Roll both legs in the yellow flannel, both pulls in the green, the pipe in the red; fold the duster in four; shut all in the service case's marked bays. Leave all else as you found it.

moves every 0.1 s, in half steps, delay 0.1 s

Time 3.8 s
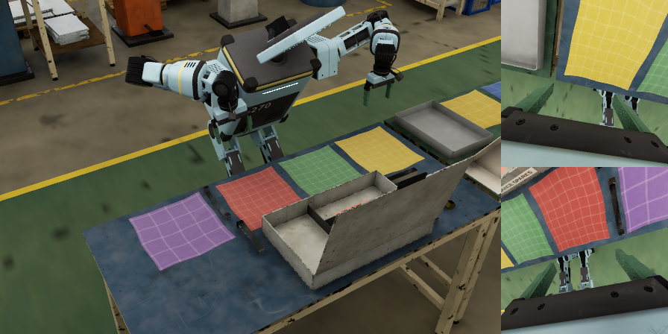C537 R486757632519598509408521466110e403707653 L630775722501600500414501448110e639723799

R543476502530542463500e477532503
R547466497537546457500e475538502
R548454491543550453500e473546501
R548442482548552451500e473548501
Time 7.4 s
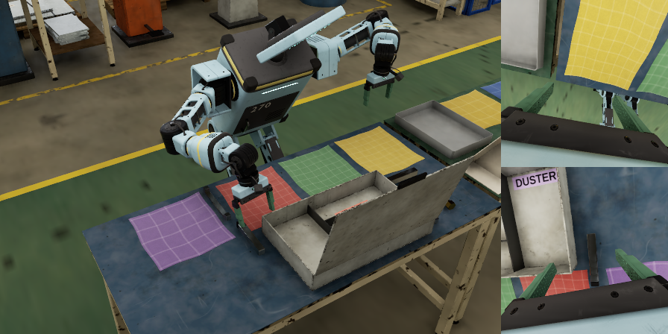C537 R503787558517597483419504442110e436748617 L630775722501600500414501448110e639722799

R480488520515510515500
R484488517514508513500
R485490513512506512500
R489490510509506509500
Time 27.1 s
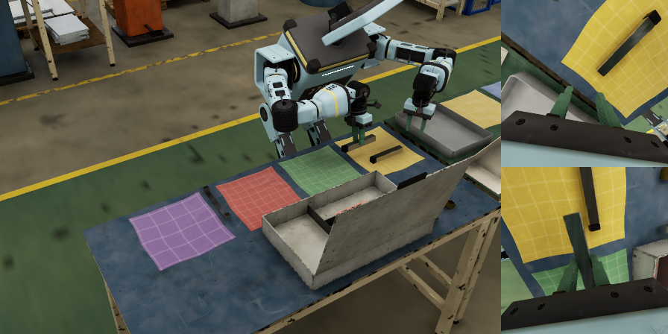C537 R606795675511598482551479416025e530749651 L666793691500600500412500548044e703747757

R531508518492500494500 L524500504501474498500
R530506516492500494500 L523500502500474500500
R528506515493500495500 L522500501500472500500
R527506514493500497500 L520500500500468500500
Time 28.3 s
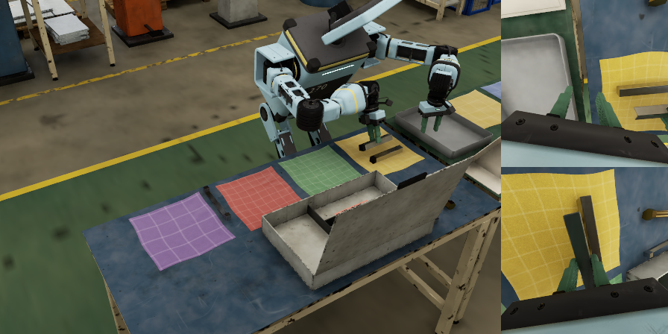C537 R626802685521591465547459422025e553751656 L681792691500600500403500476044e706747762

R521508512493500495500 L515500496500470500500
R519508511495500496500 L512500497500474500500
R516506507496500498500 L510500498500478500500
R515506506496500498500 L508500497500482500500
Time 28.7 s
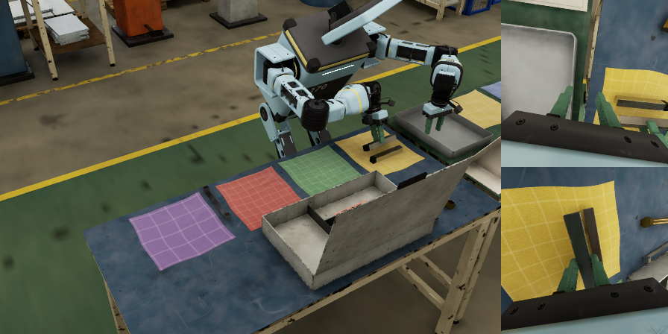C537 R630804687523589462546455423025e558753658 L684792690500600500410500456044e706747763

R509504504 L505500498500488500500
R505502502498500499500 L503500497498494499500
L503500499498496499500
hold
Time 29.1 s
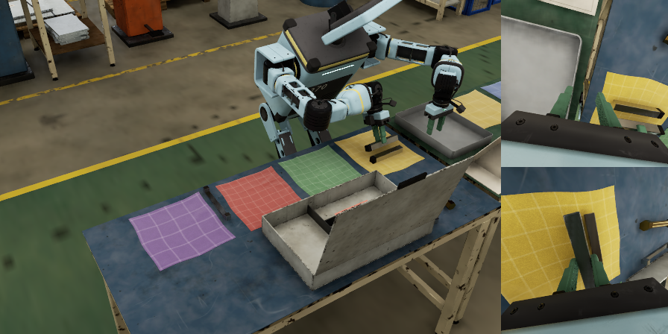C537 R632805688524588460546453424025e560753660 L685792690500600500414500448044e706747763

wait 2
R500502500
R500504500
R501508498
R500512496e497498497
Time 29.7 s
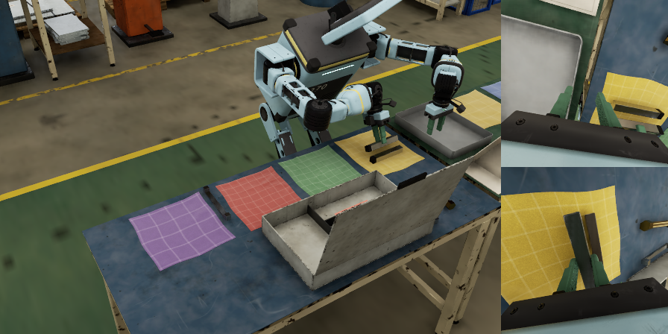C537 R632805688524588460546453424025e560753660 L685792690500600500415500448044e706747763

R500516496 Le499494497
R500516496
R500514496
R500514496
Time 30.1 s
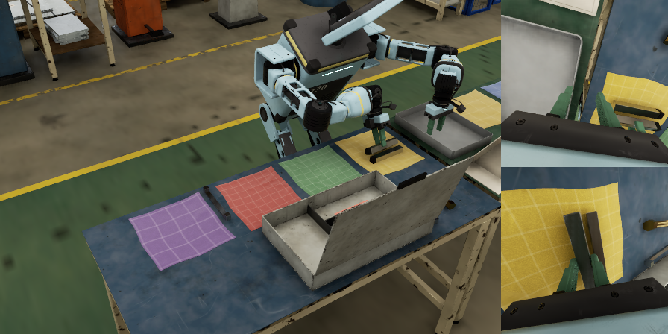C537 R632809687524588460546453424025e560755659 L685792690500600500415500448044e706747763

R502510496
R501506498
hold
hold
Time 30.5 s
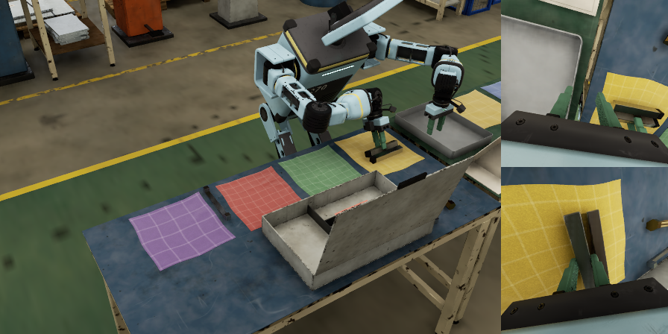C537 R633811686524588460546453424025e560756659 L685792690500600500415500448044e706747763

hold
R500500500500500500520
hold
hold
hold
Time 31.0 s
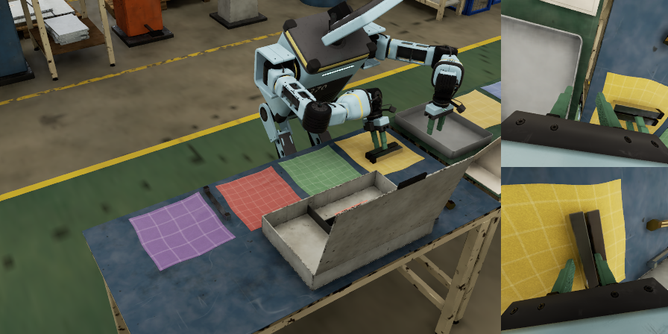C537 R633811686524588460546453424044e560756659 L685792690500600500415500448044e706747763

hold
hold
R497490501502500501500 L498500499
R495478502504500502500
R490466502507502503500 L499500497
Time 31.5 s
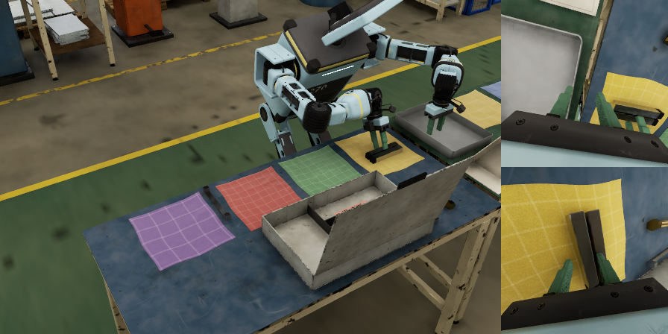C537 R632809686524589461546454424045e559754659 L685792690500600500415500448044e706747763

R488460501509502504500 L497502497
R487464499509504504500 L497504497
R487472499511504505500 L495504496
R489484495512506503500 L495504496
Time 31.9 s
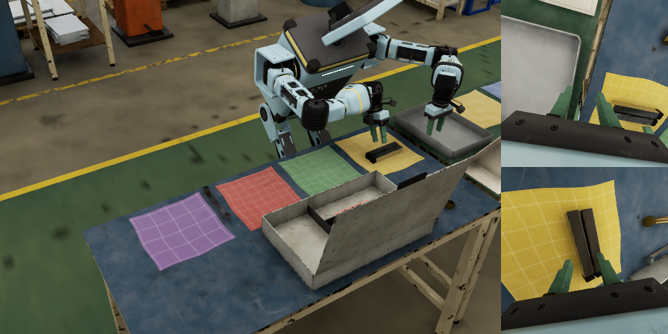C537 R630802686520592466545461420045e557751658 L684793689500600500415500448044e705748762

R489494491510510502500 L496504494
R488498484508514501500 L494504493
R489498480511518500500 L494506493
R490498474512522499500 L494506493
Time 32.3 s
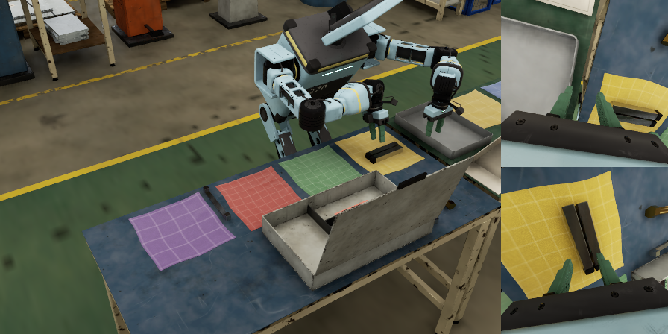C537 R627800684516595472539468414045e553752656 L683794688500600500414500448044e705748760

R489500471512524499500 L494506493500500500503
R489500467512528499500 L492506492
R489500465512530499500 L492506492
R491500465512532499500e479498493 L492506492
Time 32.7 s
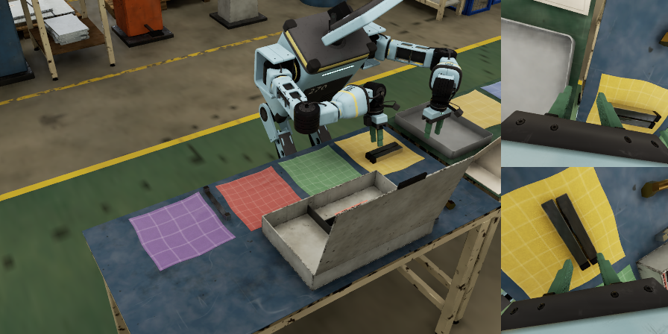C537 R625800677513597478520476405045e548754655 L682795686500600500415500448047e704749759

R491498465511532496500e478502495 L492506492
R493498466510530498500e480506496 L491506491
R493500466510530498500e488502497 L489508491
R496502470509530500500 L487512490
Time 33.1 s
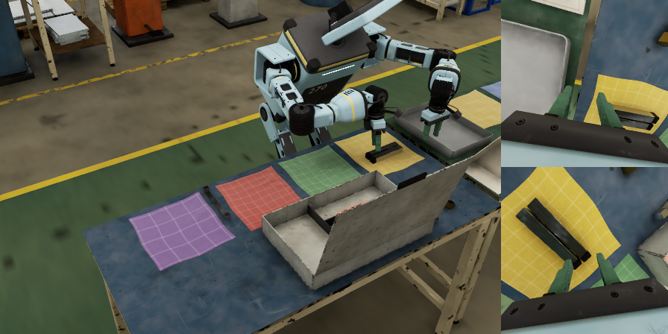C537 R623799671510598483500483402045e545754654 L680796685500600500415500448047e703749757

R497498472509530500500 L488510488
R498500475507528499500 L486510487e491496485
R499502478506528501500 L484512486
R502504477508530501500 L482512486
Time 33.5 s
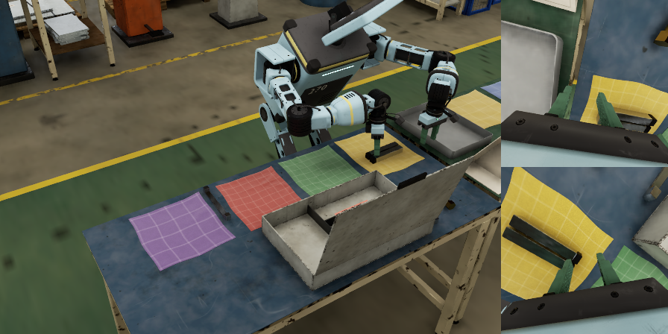C537 R622800664507599488475490404045e544755654 L677799682500600500415500448047e701750754

R502504477506530501500 L482514486
R502506477506532501500 L482516486
R502506477508532501500 L484514486
R501508478507532503500 L486514487
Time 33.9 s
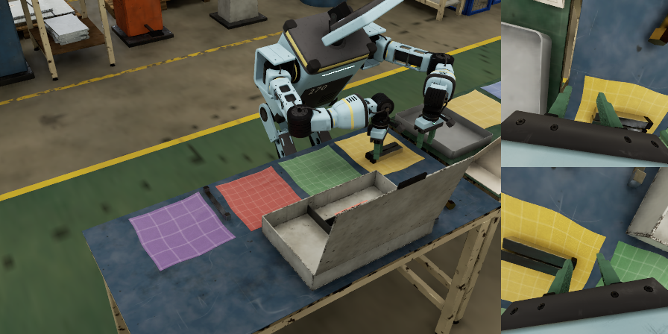C537 R622801659504600492452495412045e545757654 L673802679500600500415500448047e698751750

R503510479505532502500 L487516490
R504510480506530501500 L488516492
R504508482506528501500 L490514493
R503508484504526502500e505498502 L492512494
